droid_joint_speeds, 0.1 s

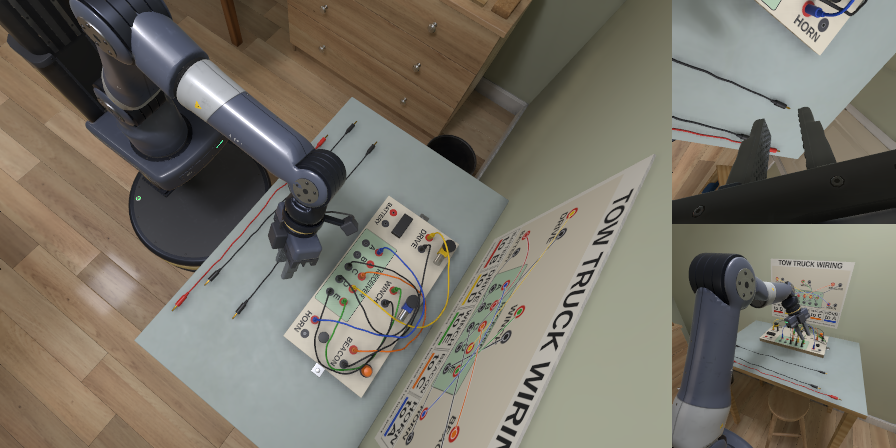R joints -1 37 63 -29 80 -48, 588 -100 165, 3 -48 -88, 80 -52 31, 28. Torso joints 384. Base. Camera 708 -176 831, -13 29 -95, 80 59 7

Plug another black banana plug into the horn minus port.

[0.23, -0.05, 0.35, -0.62, -0.16, -0.70, 0.74, 0.000, 0.000, 0.000, 0.00]
